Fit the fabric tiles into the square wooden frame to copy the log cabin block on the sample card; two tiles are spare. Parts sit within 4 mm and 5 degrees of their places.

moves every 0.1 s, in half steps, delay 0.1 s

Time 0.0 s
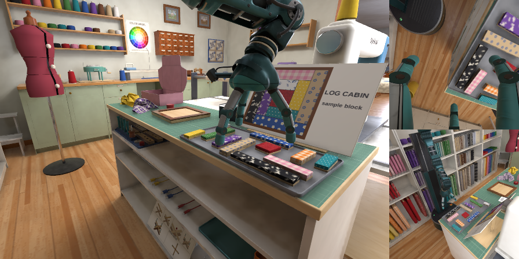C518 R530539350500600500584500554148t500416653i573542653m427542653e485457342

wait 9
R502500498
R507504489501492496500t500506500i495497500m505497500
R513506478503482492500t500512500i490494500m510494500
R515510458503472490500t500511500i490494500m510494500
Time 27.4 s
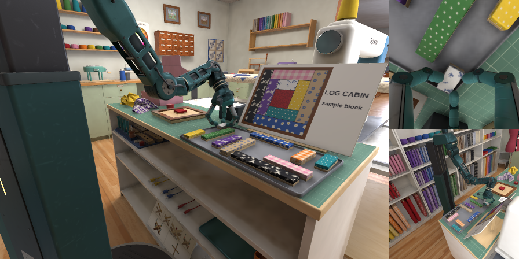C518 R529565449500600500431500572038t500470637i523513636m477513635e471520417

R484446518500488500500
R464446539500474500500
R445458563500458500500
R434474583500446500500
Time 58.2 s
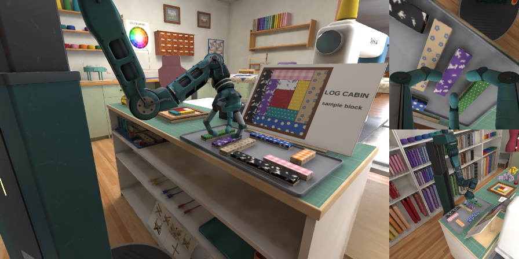C518 R526562406499600500438500578050t500467638i529517638m471517638e460530394

R500522500
R500514500
hold
hold
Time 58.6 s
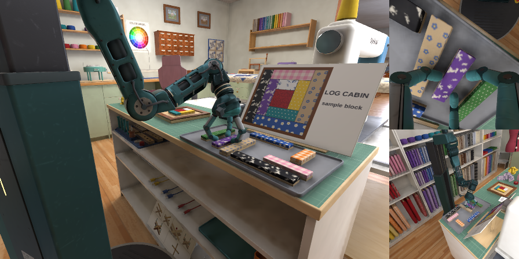C518 R526566405501600500438501578050t500467638i529517638m471517638e459531393

Rt500503499i498499498m502499498
Rt500505499i493496498m507496498
Ri491495498m508495498
Ri497498499m503498499
Rt500497501
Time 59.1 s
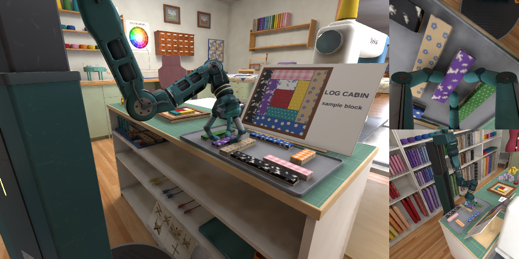C518 R526566405500600499438501578041t500470637i524514637m475514637e459531393

Rt500500499i498499498m503498498
Rt500501499i495497497m505497497
hold
Rt500502499i496498499m503498499
hold
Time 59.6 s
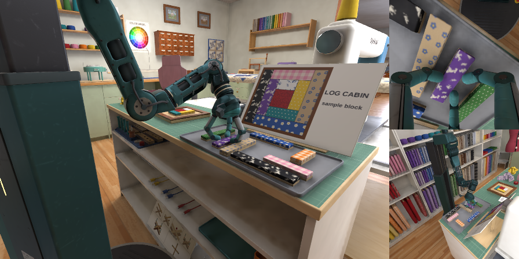C518 R526566405500600500438501578037t500469637i522513635m478512635e459531393

R500498500i498499500
R502482500t500503498
R500462504500498500500
R493446521500494500500t500504498i497498498m503498498
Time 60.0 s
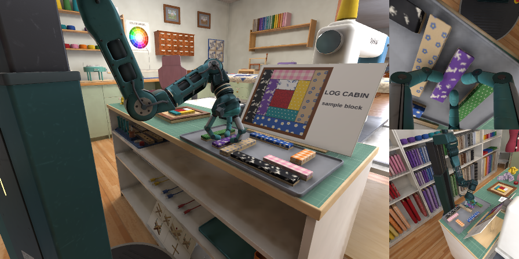C518 R526565405500600500438500578036t500469637i521512636m479512635e459531394

R481442545500488500500
R467452577500478500500
R456468602500470500500
R452480617500468498500
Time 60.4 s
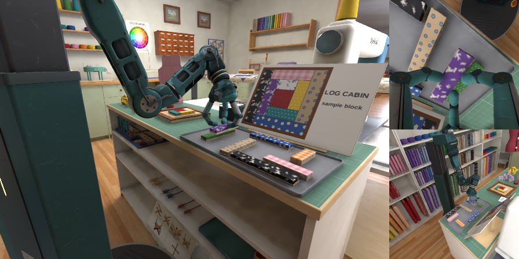C518 R522554414501600500431501572036t500468636i520512635m480512635e461530398

R450488621502468498500
R450494619502470498500
R450496619502472500500
R448496619502476500500
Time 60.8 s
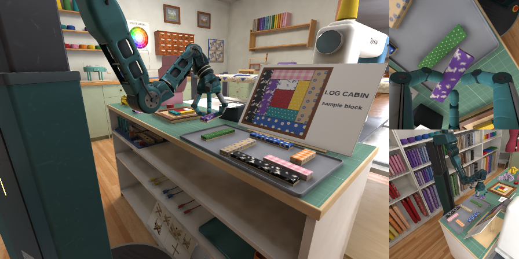C518 R513551439503600500417503555035t500468637i520512635m480512635e458528407

R448496619504480500500
R448496617504484500500
R450496617504490500500
R452494619504498500500
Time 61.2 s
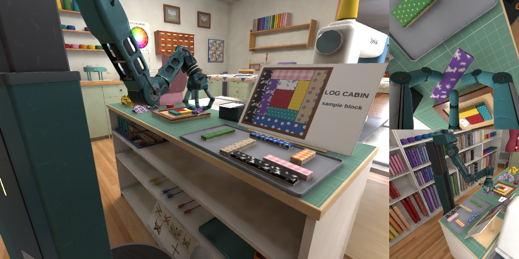C518 R502550463503600501409503542035t500468637i520512635m480511635e456524419

R452492621506504499500
R456492620508514499500
R460494620512524499500
R466496615516536500500
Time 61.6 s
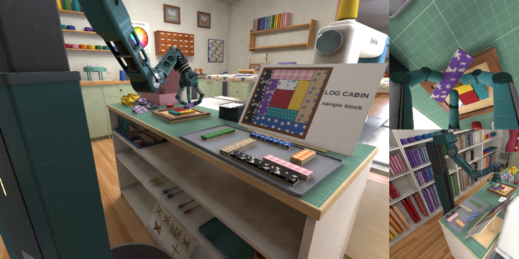C518 R493549488504600504410502544035t500468637i520512635m480511635e454514435

R469498607517546504500
R472500586515556508500
R475502561514562512500
R481504541516566512500
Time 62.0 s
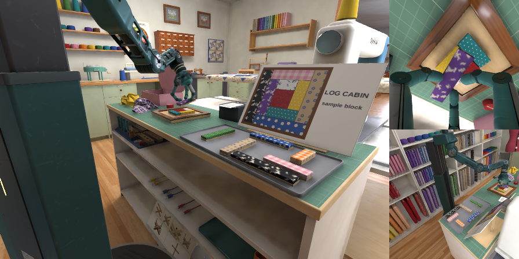C518 R486549511505599512428495570035t500468637i520512635m480511635e454496452

R484506532520568512500
R487508528524568511500
R491506525526568511500
R493506521522568513500
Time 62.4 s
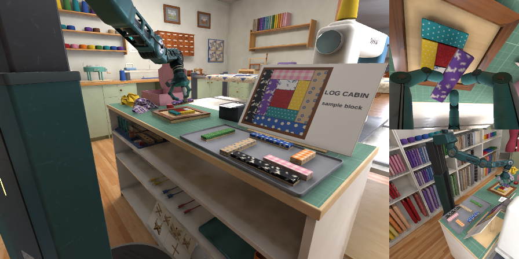C518 R482550519505597523469480593035t500468637i520512635m480511635e456485458

R492506515518568516500
R491502511512570519500
R490504503509570521500
R488500499505570522500
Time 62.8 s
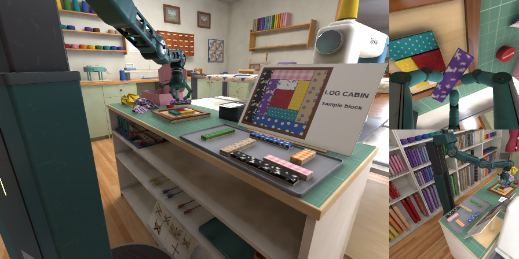C518 R480551522510594532519467592035t500468637i520511635m480511635e459485457

R487502492499570522500
R486498488493568523500
R488498481487568524500
R485498474483566522500
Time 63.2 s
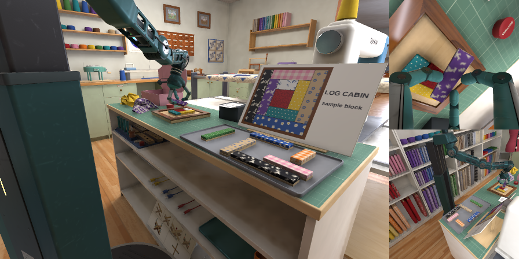C518 R477551521510596526566474570035t500468637i520511635m480511635e462486456

R486496469478566521500
R486498465474564519500
R488496471474564517500
R497502492483568512500
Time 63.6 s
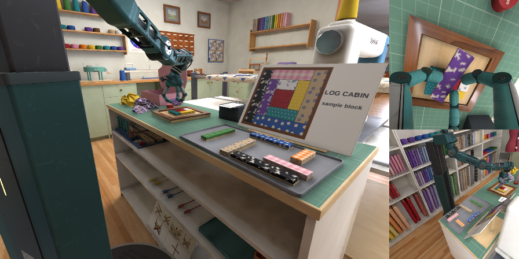C518 R474551515504600508594493534035t500468637i520511635m480511635e464487455

R506506517493572505500
R507510525498572502500
R503510522500572502500
R499512512500572500500
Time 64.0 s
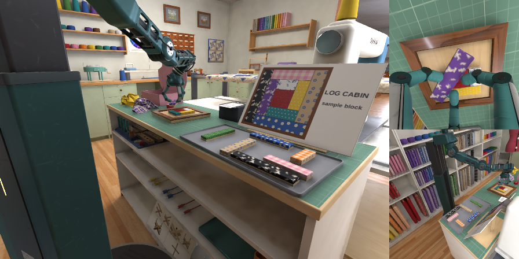C518 R474552516500600499599500484035t500468637i520511635m480511635e466488453

R499512506500572500500
R499514504502566500500
R499514504502560500500
R498514502500550498500
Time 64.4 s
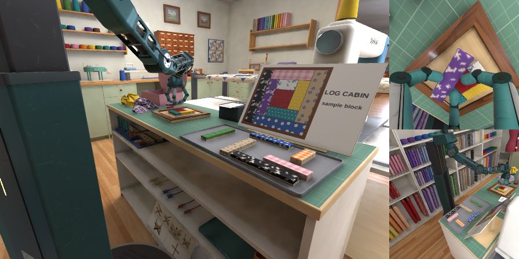C518 R474554518499600500579501438035t500468637i520511635m480511635e463500447

R498512502500538500500
R498510500500524500500
R500506500500514500500
hold
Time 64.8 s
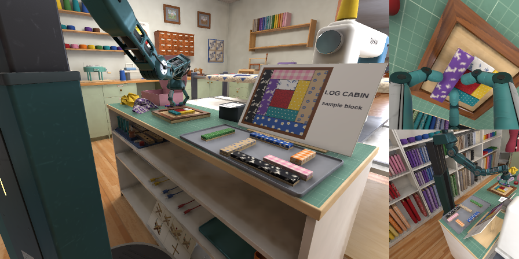C518 R474557519499600500558500419035t500468637i520511635m480511635e460505443

hold
hold
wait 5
R500502498502500498500
R502504498
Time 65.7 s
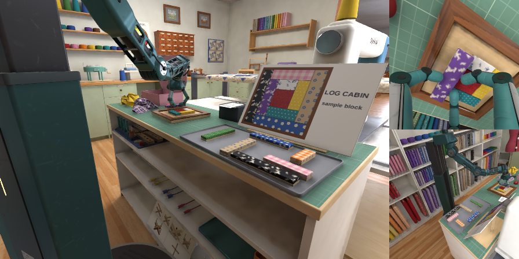C518 R474557519499600500556500417035t500468637i520511635m480511635e460505443

R502506498500498498500
R502508498
R502510498
R502512498
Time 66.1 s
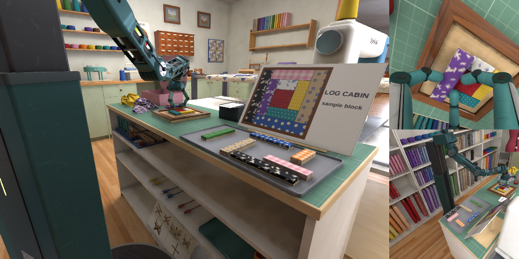C518 R474559518501600500557500418035t500468637i520511635m480511635e460506442

R503508496502500500500
R503508494
R503506496
R502506498
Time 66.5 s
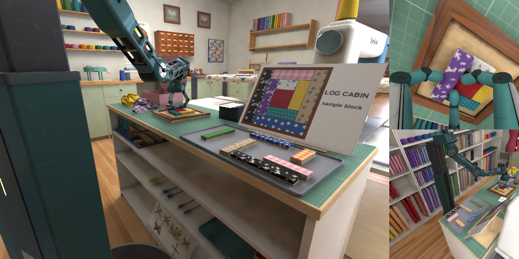C518 R475561517501600501557500418035t500468637i520511635m480511635e460507441

hold
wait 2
Rt500504498
Rt500502500i499499500m501499500
Rt500500501i501500500m499500500
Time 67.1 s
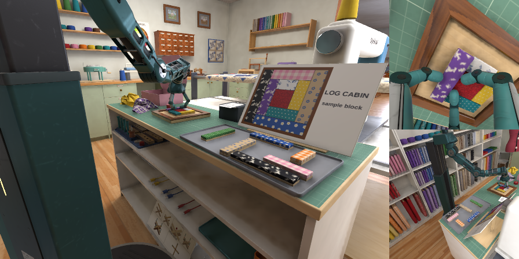C518 R475561517501600501557500418035t500468637i520511635m480511635e460508441

Rt500499501i501501500m499501500
Rt500498503i502501500m498501500
Rt500498501i506504501m494504501
Rt500499500i507504501m493504501
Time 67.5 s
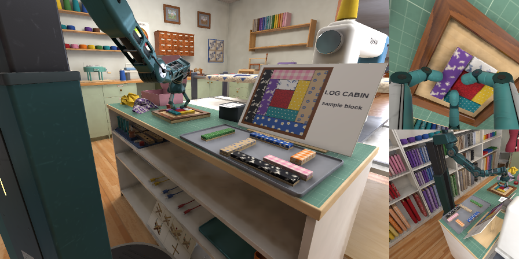C518 R475561517501600501557500418037t500467638i521512635m479512635e460508441

Rt500501497
R500498500m497502501
R502486498
R505470491500502500500
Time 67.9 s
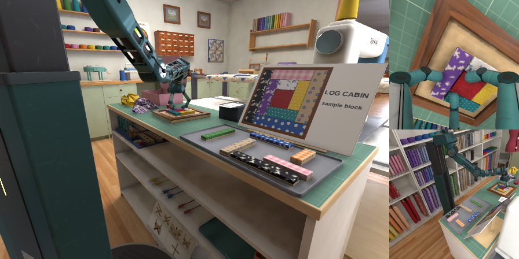C518 R475561517501600501557500418047t500467637i527516636m473516636e460508441

R516462470500508500500
R527464444498516500500
R540474418498524500500
R552482401500528500500
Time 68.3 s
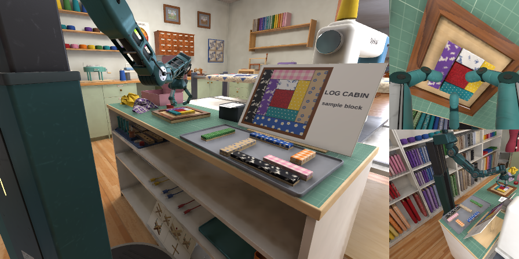C518 R478555511501600501552500415048t500467636i528516636m472516636e460511437

R557492390500530500500
R559496390498532500500
R557500390498532502500
R559502390498530502500
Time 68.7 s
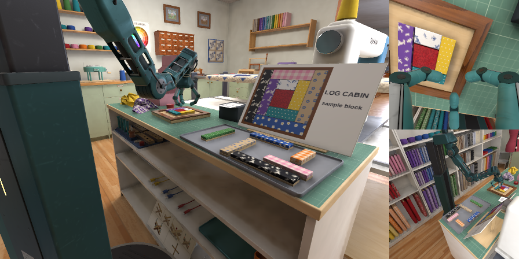C518 R489552490501600501533501406048t500467636i528516636m472516636e461521422

R559502390498530500500
R559500390498532500500
R557500390498532500500
R557500390498532500500
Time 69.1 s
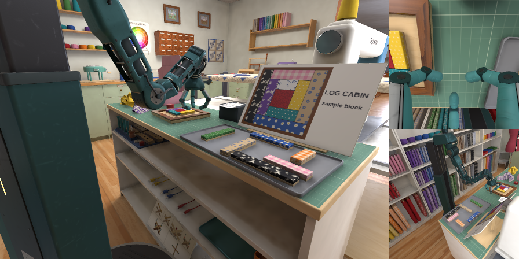C518 R501552467500600501511501401048t500467636i528516636m472516636e462527408

R557502388496532500500
R559502390498532500500
R559500390498530500500
R559500390498530498500
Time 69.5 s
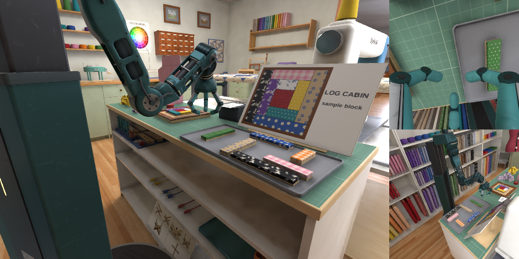C518 R512552444500600501488501401048t500467636i528516636m472516636e462529398

R559500390498530498500
R559500390498532500500
R559500390498532500500
R557500392498530500500
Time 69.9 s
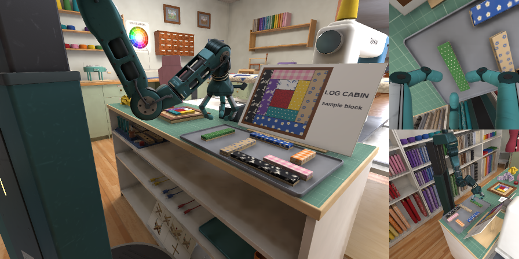C518 R524552421500600501466501406048t500467636i528516636m472516636e464530390

R557500390498530498500
R557498390498532498500
R559498390498532500500
R557500392498530500500
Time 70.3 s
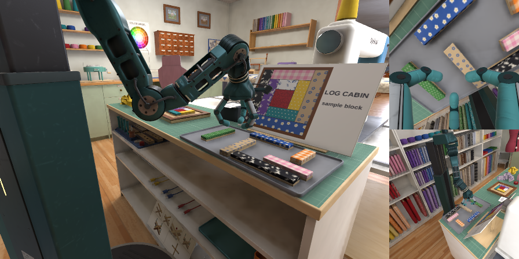C518 R536552398500600501446501416048t500467636i528516636m472516636e470528383

R559502390498530498500
R557504392498530498500
R552508399498530500500
R545512410500526500500
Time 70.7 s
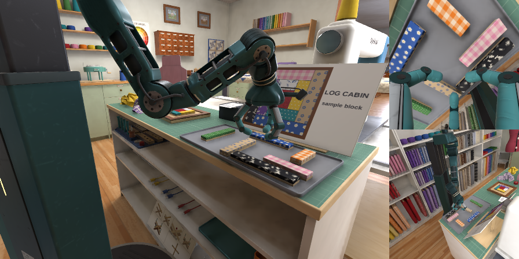C518 R548552375500600500429500429048t500467636i528516636m472516636e477524375

R536520431500520498500
R526526452498514498500
R515526474498508498500
R506518487
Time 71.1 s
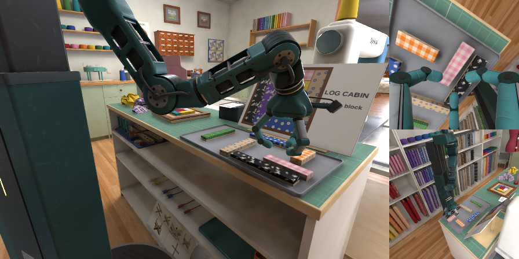C518 R555556360499600500419500441048t500467636i528516636m472516636e482520369

hold
R500502500
hold
hold
